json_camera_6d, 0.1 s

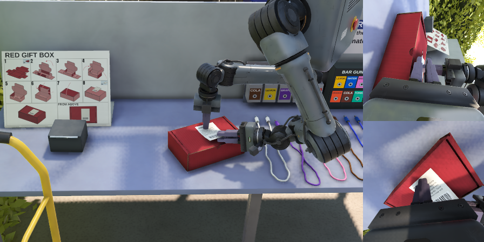R 92 13 1617, -2 83 56, 99 9 -10, 0. L 142 54 1543, -94 -1 35, -11 -94 -32, 12. Base. Camera 997, 2 -83 -56
{"right": {"position": [0.092, 0.013, 1.617], "rotation": [0.133, -0.552, 0.823, 0.991, 0.090, -0.100], "gripper": 0.000}, "left": {"position": [0.142, 0.054, 1.543], "rotation": [-0.328, 0.334, -0.884, -0.109, -0.942, -0.316], "gripper": 0.012}, "base": [0.000, 0.000, 0.000]}

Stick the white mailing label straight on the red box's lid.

{"right": {"position": [0.092, 0.018, 1.620], "rotation": [0.132, -0.547, 0.827, 0.991, 0.090, -0.098], "gripper": 0.000}, "left": {"position": [0.146, 0.057, 1.533], "rotation": [-0.329, 0.334, -0.883, -0.110, -0.942, -0.316], "gripper": 0.012}, "base": [0.000, 0.000, 0.000]}
